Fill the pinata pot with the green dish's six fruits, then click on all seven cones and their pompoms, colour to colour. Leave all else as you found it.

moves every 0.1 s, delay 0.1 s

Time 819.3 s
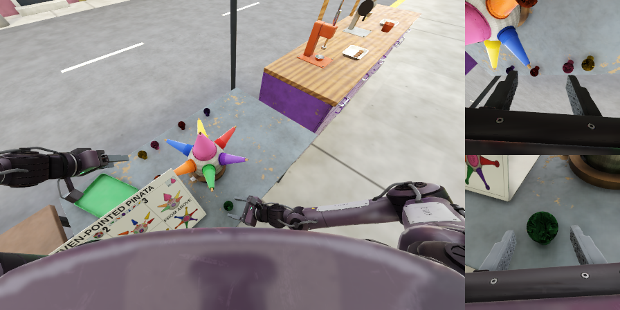C557 R500684297424557530536500593070e608593274 L402620319525580555409539485062e377549208 E500557

R489509504
R492507503e488506506
R493505502500500500494
R496503501
hold
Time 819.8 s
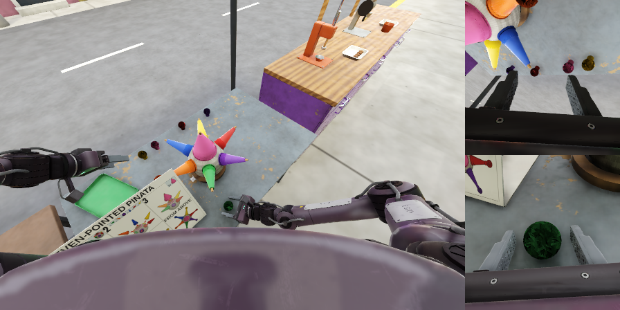C557 R495688299424557530536500593070e603597276 L402621319525580555409539485062e377549208 E500557

hold
R501499499500500500494
hold
R501499499500500501494
hold
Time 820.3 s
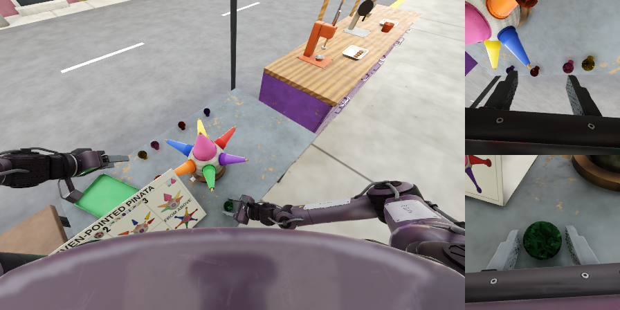C557 R495688299424557530536500593052e603597276 L402621319525580555409539485062e377549208 E500557

R501500499500500500494
hold
R501499500500500500494
hold
R501499499500500500494
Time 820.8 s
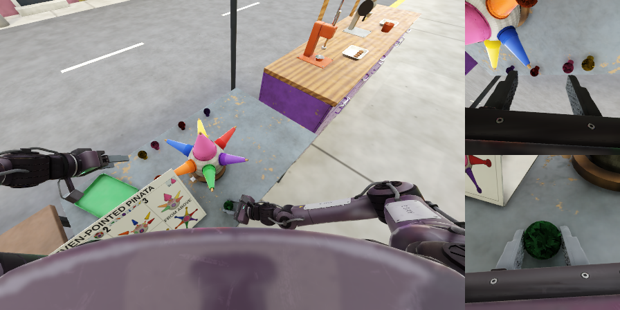C557 R495688299424557530536500593043e603596276 L402621319525580555409539485062e377549208 E500557

hold
R501500499500500500494
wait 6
R501499498
hold
R501500499
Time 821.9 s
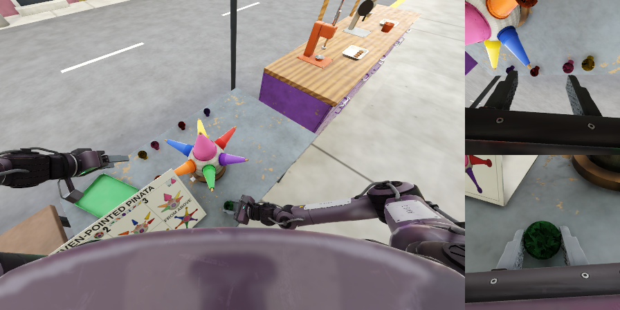C557 R495688299424558529536500593043e603596276 L402621319525580555409539485062e377549208 E500557

hold
R500490499502499499500
R501474499505496496500
R501468498510491491500
R499475497515486486500e504481515
R498482496518482484500e498483519
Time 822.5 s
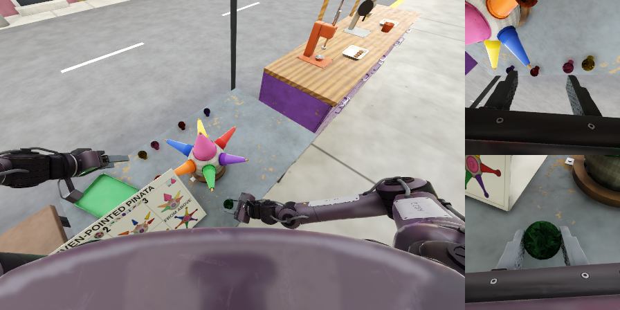C557 R495678298427562529526486595043e607589280 L402621319525580555409539485062e377549208 E500557

R497484495518480483500
R496484494518480482500
R496484494517479483500
R496484493516478483500
R496485493515477483500e482483524
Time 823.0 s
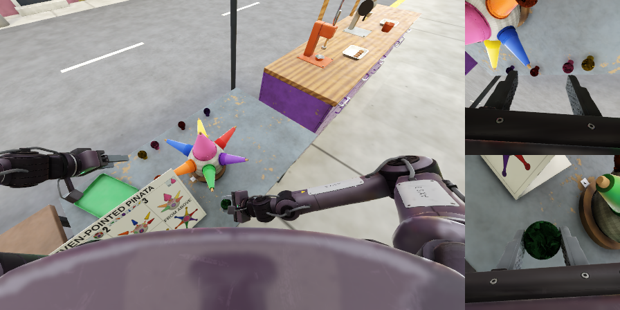C557 R492669296439575526480453586043e603581290 L402620319525580555409539485062e377549208 E500557

R495485494514477483500e478481526
R495485494514476483500e475482525
R494485494513476484500e472483524
R494485494512475484500e467483523
R494484495511474484500e463481522
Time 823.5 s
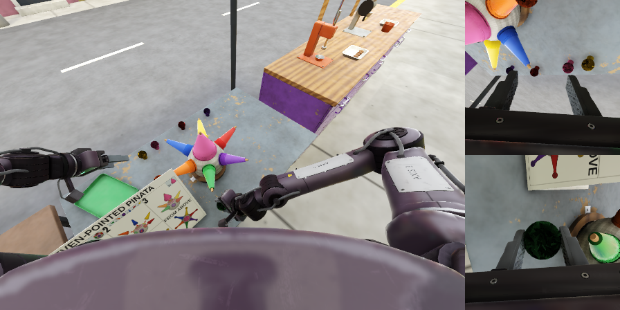C557 R489661293453585523431448550043e589571303 L402621319525580555409539485062e377549207 E500557

R494485495509474484500e460480520
R493486496508475485500e459480517
R493487498507475486500e460479513
R494490501506478487500
R496495504504482490500
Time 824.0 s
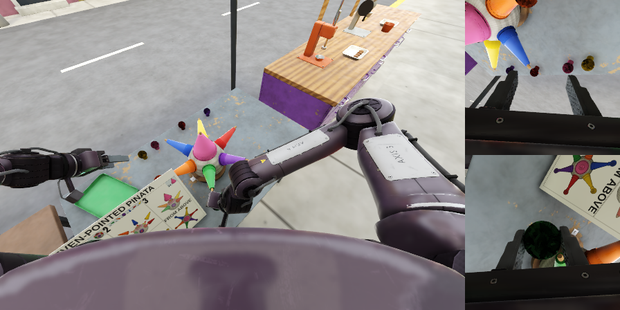C557 R485653291468593519405468501043e568560311 L402620319525580555409539485062e377549207 E500557

R497498504503488494500
R500499502501495497500
hold
hold
hold
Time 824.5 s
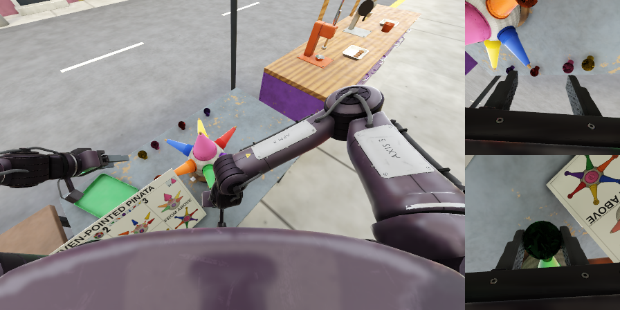C557 R484652293474595517404476486044e564558312 L402620319525580555409539486062e377549207 E500557

R497502504501501501500
R495504509502501501500
R497504509
R498503508
R499503508
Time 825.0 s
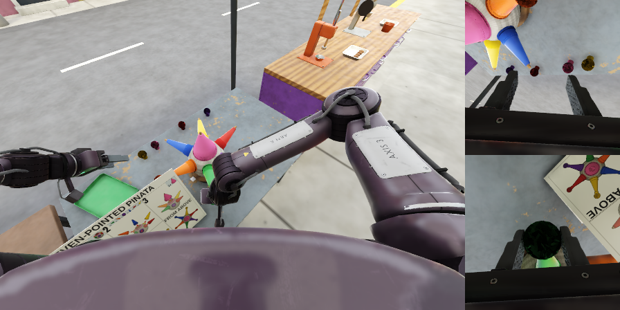C557 R482654297473594519404476487044e564559312 L402620319525580555409539485062e377549207 E500557

R499503508
R499503507
R499502506
hold
hold
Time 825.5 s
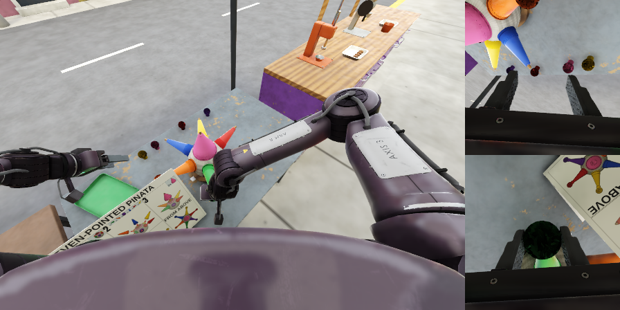C557 R481655300473595519404475486044e564559313 L402620319525580555409539486062e377549209 E500557

hold
hold
hold
hold
R499503507
R498504509501501499500
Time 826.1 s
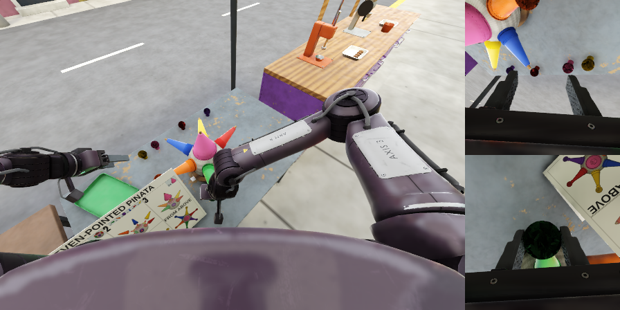C557 R481655300473595518404475486044e564559312 L402620319525580555409539485062e377549209 E500557

R498504510
R498504510502502500500
hold
hold
R500503507
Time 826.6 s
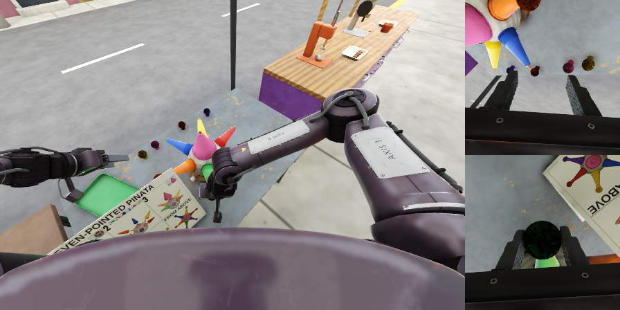C557 R480656301474595518404476487044e563559313 L402620320525580555409539486062e377549209 E500557

R501501503
R502500499
R502498496 L501499500
hold
hold
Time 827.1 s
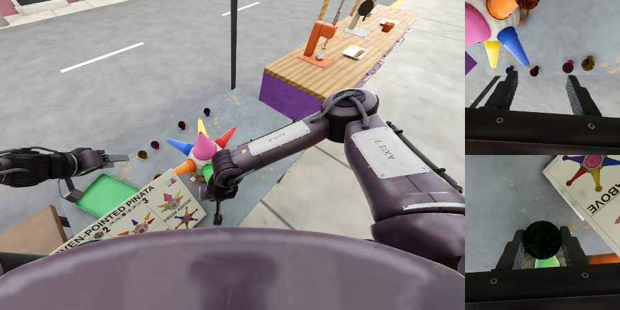C557 R481655299474594520404476487044e563559311 L402621319525580555409539485062e377549207 E500557

hold
R502499496
hold
hold
R502499496500500500518
hold
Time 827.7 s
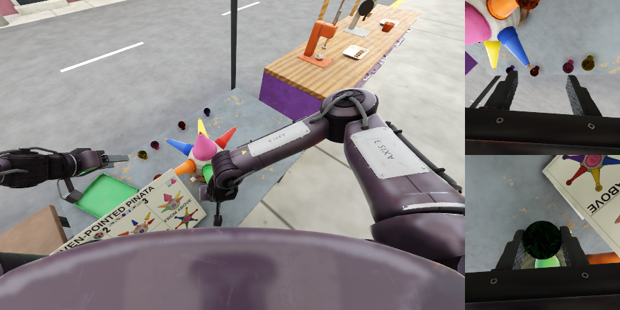C557 R481655299474594520404476487044e563559311 L402620319525580555409539485062e378549207 E500557

hold
hold
hold
hold
hold
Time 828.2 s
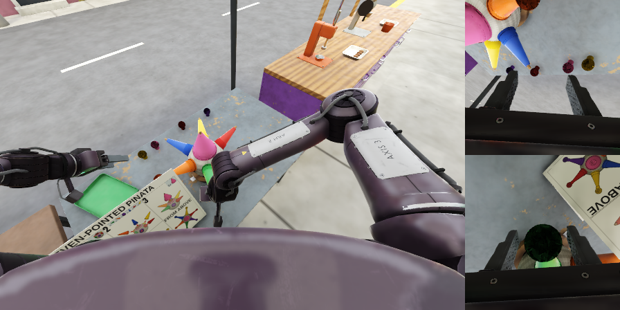C557 R481655299474594520404476487062e563559312 L402620319525580555409539485062e377549208 E500557

hold
hold
hold
R506481495
R511462492500500500508e509476502
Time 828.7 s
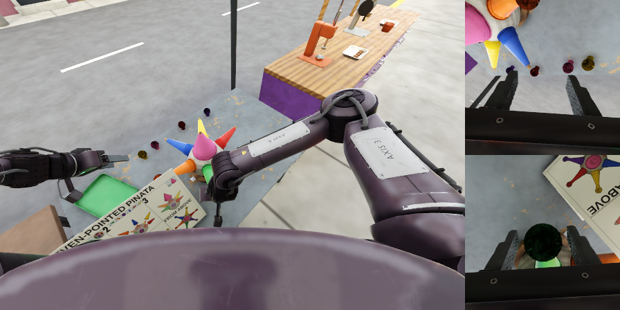C557 R482652298474594520404476487062e564558312 L402620319525580555409539485062e377549207 E500557

R511453492e508470501
R507451494e505470500
R504453497
R501458499
R499465500
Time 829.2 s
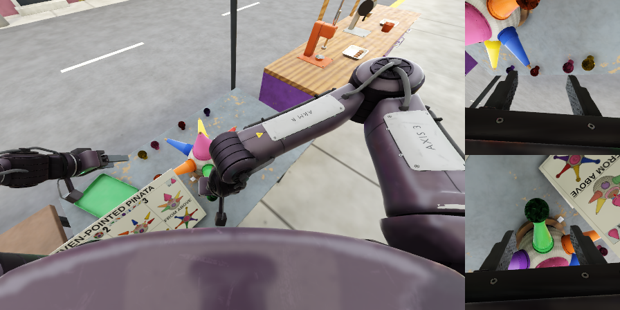C557 R485627296473594520404476487070e568542311 L402620319525580555409539485062e377549208 E500557

R499473501e499478497
R499485501e499483498
R500495499
hold
hold
hold
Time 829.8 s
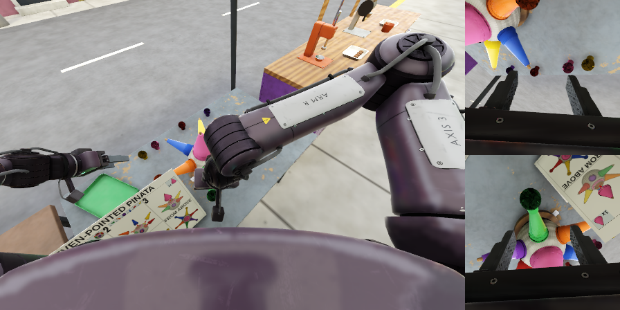C557 R484620297474594520404476487070e568536310 L402621319525580555409539485062e377549208 E500557

B503498506
B508495516
B513492527
B518489538
B524486548
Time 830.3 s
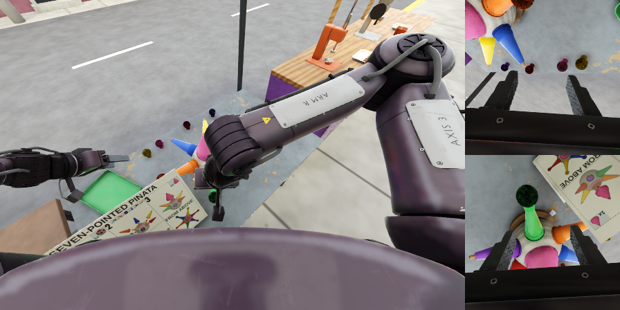C557 R484620297474594520404476487070e568536311 L402621320525580555409539485062e377549209 E500557

B528483556
B531482563
R501499499 B534481569
B537479573
B538479576
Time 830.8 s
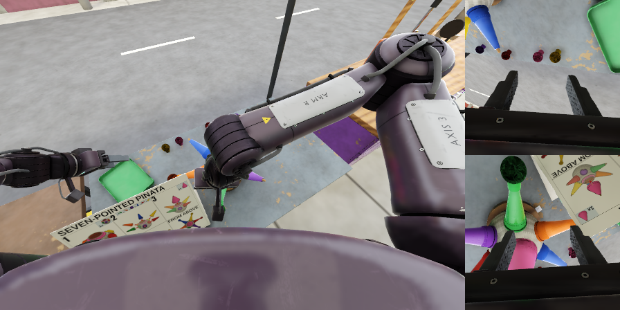C557 R484620297474594520404476487070e568536311 L402621319525580555409539486062e377549208 E500557

B538479577
B537479576
B536479573
B534481569
B532482564
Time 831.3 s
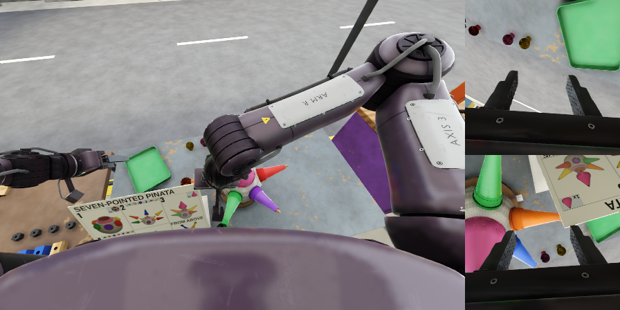C557 R484620297474594520404476487070e567536310 L402621319525580555409539485062e377549207 E500557

B528484556
B523486548
B518489538
B514492528
B508495517
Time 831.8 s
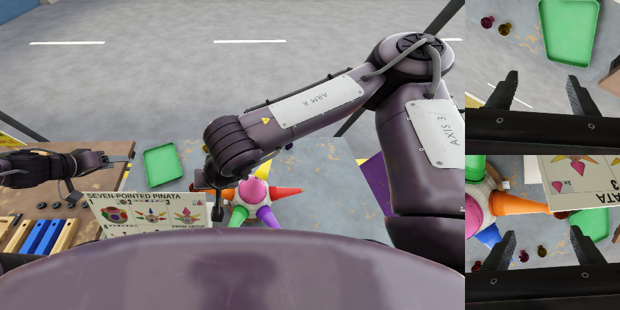C557 R484620296474594520404476487070e567536310 L402621318525580555409539485062e377549207 E500557

hold
hold
R503500500500502500500 B500500500
R510505510498512501500
R518510521496524502500
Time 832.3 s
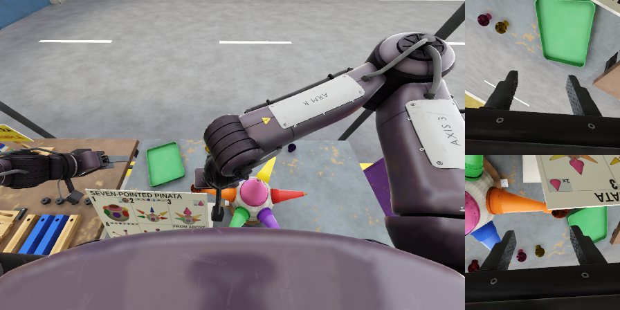C557 R486621299475595521403476495070e570537311 L402621319525580555409539486062e378549208 E500557

R522512526496530503500e512497497
R523513526497532503500e510493497
R522513526497532504500
R522513526497532504500
R522513526498533504500
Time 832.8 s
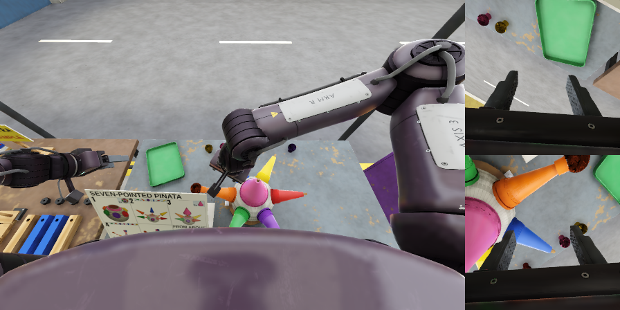C557 R497628314483595526420471552070e577539309 L402621319525580555409539486062e377549207 E500557

R522514526499533504500
R521514526500532505500
R518514526500531506500e507511499
R517514526500531506500e505510499
R517514526501531506500e503512500
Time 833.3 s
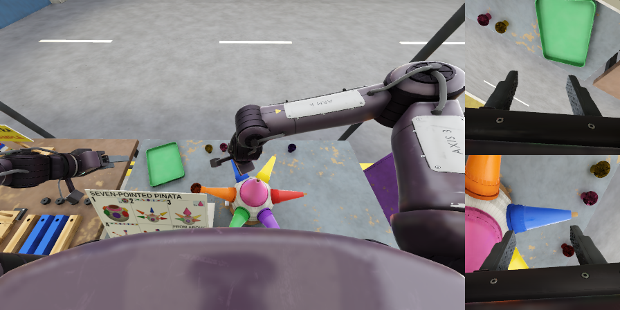C557 R507637329492594533468467589070e582546308 L402621319525580555409539485062e377549207 E500557

R517514526502532507500e504514499
R517514526502531507500e503514499
R518515525503531507500e503514500
R517515525504531508500e502515499
R517515525504531509500e501515498
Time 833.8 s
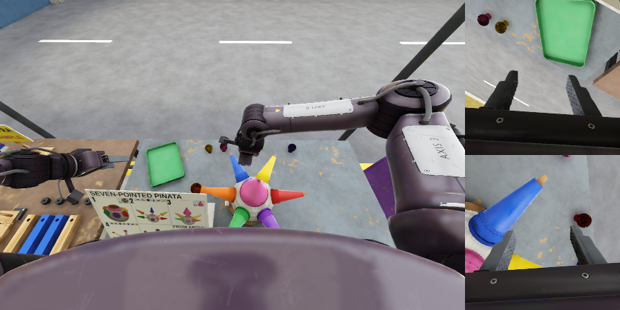C557 R517645344501592539529463588070e584554308 L402621319525580555409539485062e377549207 E500557

R516515525504530509500
R516515525505530509500
R517516525506530509500
R517517525506530510500
R516517524507530510500
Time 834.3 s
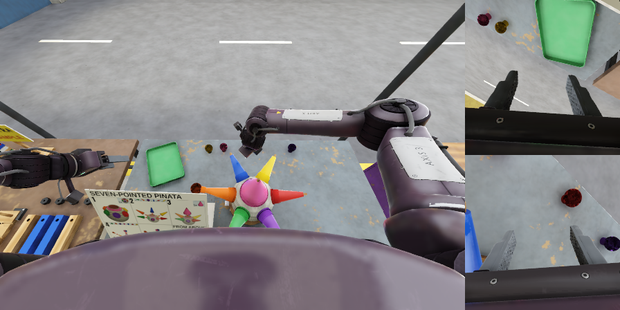C557 R525655359509589544579467552070e585563306 L402621319525580555409539485062e377549207 E500557

R516517524507529511500
R515518523508529511500
R515519523508529511500
R513520522509528512500
R513521519509526511500
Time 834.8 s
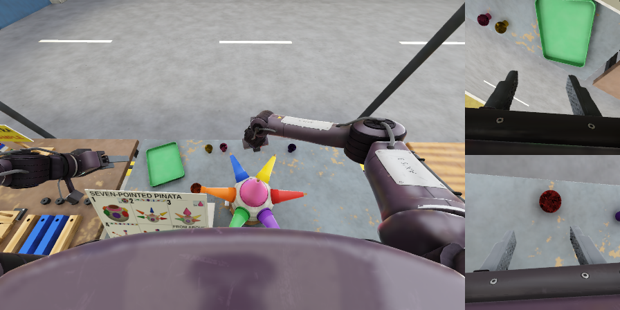C557 R533664371516586549598480502070e583572304 L402621319525580555409539485062e377549207 E500557

R511521516509524511500
R508518512508520510500
R505514507506515507500e490511498
R502507503504508504500e492505501
R500502500
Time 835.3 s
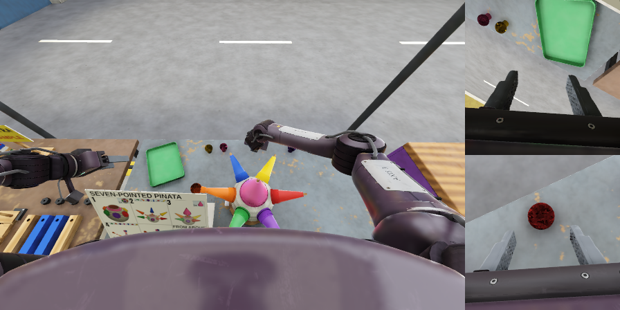C557 R537675378522582553592500462070e579582302 L402621319525580555409539485062e377549207 E500557

hold
R501499499500500500500
hold
R501501500
R504509508
R507518516
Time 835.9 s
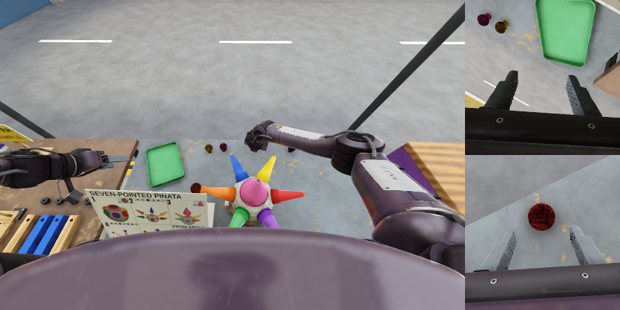C557 R537675379522582553592500462070e578582302 L402620319525580555409539485062e377549207 E500557

R508521516
R506519513
R505516510
R504512507
R504509505
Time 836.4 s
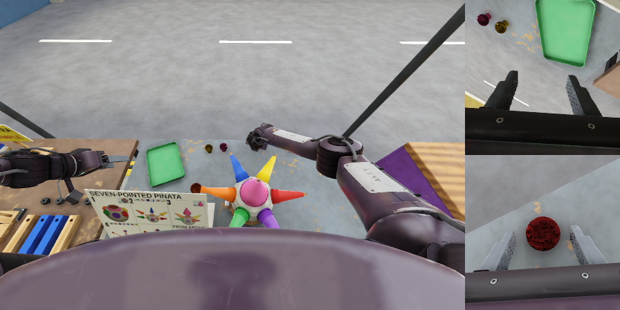C557 R540686387522582553592500462070e568587301 L402621319525580555409539485062e377549207 E500557

R504507504500500500494
hold
R501500499
hold
hold
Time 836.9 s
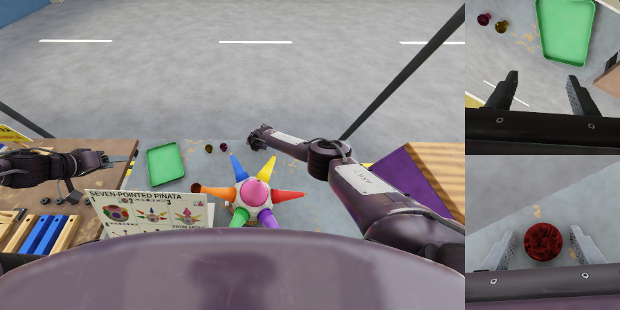C557 R541689389522582553592500462064e565588301 L402621319525580555409539485062e377549207 E500557

R501499498500500500494
hold
R501499499500500500494
hold
R501499498500500500494
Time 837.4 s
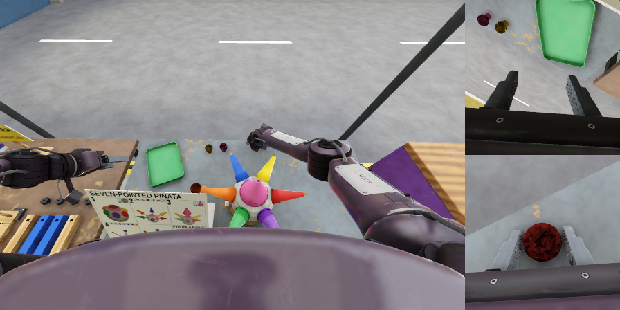C557 R541689389522582553592499462052e565588301 L402620319525580555409539485062e377549207 E500557

R501499498
R501499499500500500494
hold
hold
R501499498501500501494
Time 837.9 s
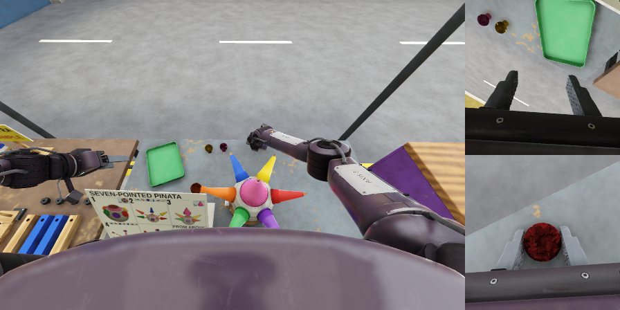C557 R541689389522582552592499462044e565588301 L402620319525580555409539485062e377549207 E500557

hold
R502499499500500500500
R501499499
hold
hold
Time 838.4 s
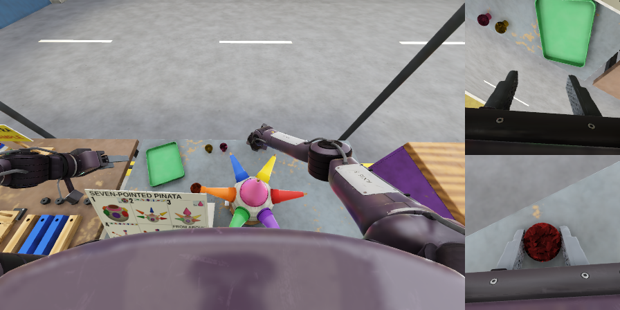C557 R541689389522582553592500462043e565588301 L402621319525580555409539485062e377549207 E500557

hold
R501476498e513486506
R502452497
R508441492
R512442484e540474500
R519446476e540476495
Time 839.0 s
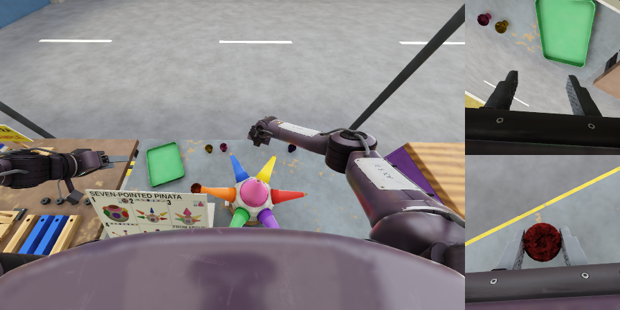C557 R543669386522582553593500462043e583577303 L402621319525580555409539486062e377549207 E500557

R523454469499499499500
R522467469495491496500
R519479473492483493500
R515488478490477491500
R512493481489473491500
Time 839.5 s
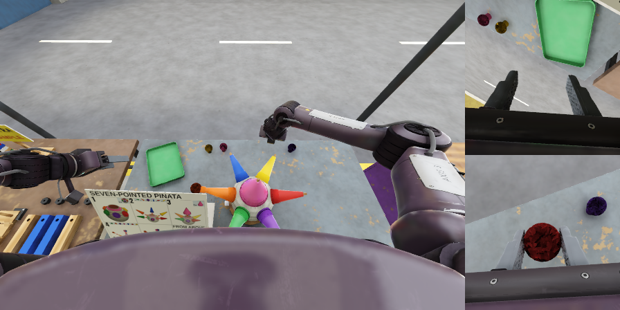C557 R552651372518585550598491480043e601567297 L402621319525580555409539485062e377549207 E500557

R510494483489471491500e515484493
R510494482490471491500e514484493
R511494482490471492500e515486491
R511496481491470493500e514490489
R510497482492470494500e514489489
